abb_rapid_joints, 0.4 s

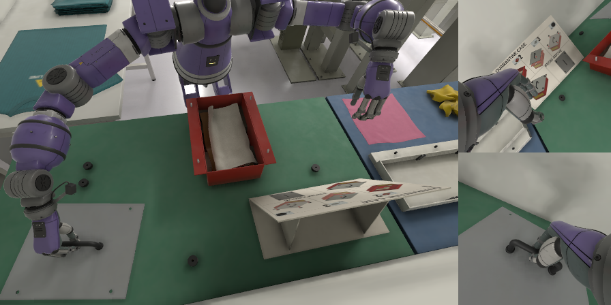R joints 83 69 -60 55 90 -43 1, 564 -578 32, 4 13 -99, 95 -32 0, 0, tips 16 43 123, 20 52 125, 6 47 123, -13 48 121. L joints 102 77 -53 108 90 -74 6, 500 320 240, 0 0 -100, -91 42 0, 40, tips 15 -19 125, 21 -74 125, 4 -75 125, -12 -75 121. Torso joints 399. Base. Camera 820 -212 731, -50 19 -84, 33 94 2
T_ROB_R: MoveAbsJ [83.5,69.4,-60.4,55.4,89.6,-43.3,1.3], vmax, fine, tool0;
T_ROB_R: g_MoveTo 0.0;
T_ROB_R: Set_thumb [15.7,43.4,122.9];
T_ROB_R: Set_index [20.3,52.3,125.0];
T_ROB_R: Set_middle [5.6,46.9,123.3];
T_ROB_R: Set_ring [-12.8,47.6,121.4];
T_ROB_L: MoveAbsJ [101.9,76.7,-52.7,108.3,89.5,-74.4,5.7], vmax, fine, tool0;
T_ROB_L: g_MoveTo 40.2;
T_ROB_L: Set_thumb [14.9,-19.3,124.8];
T_ROB_L: Set_index [21.0,-74.2,125.3];
T_ROB_L: Set_middle [4.4,-74.8,125.2];
T_ROB_L: Set_ring [-12.3,-75.1,121.4];
Set_torso [399.4];
Set_base [0.0,0.0,0.0];

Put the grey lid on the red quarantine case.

T_ROB_R: MoveAbsJ [84.8,70.4,-59.9,56.7,88.8,-45.0,2.3], vmax, fine, tool0;
T_ROB_R: Set_thumb [21.2,79.8,100.6];
T_ROB_R: Set_index [19.1,27.1,111.4];
T_ROB_R: Set_middle [5.0,38.6,118.4];
T_ROB_R: Set_ring [-11.2,41.9,118.7];
T_ROB_L: MoveAbsJ [101.8,76.9,-52.7,108.4,89.7,-74.2,5.6], vmax, fine, tool0;
T_ROB_L: g_MoveTo 40.4;
T_ROB_L: Set_thumb [15.0,-18.6,124.0];
T_ROB_L: Set_index [21.0,-74.1,125.7];
T_ROB_L: Set_middle [4.5,-75.1,124.8];
T_ROB_L: Set_ring [-12.2,-75.2,121.4];
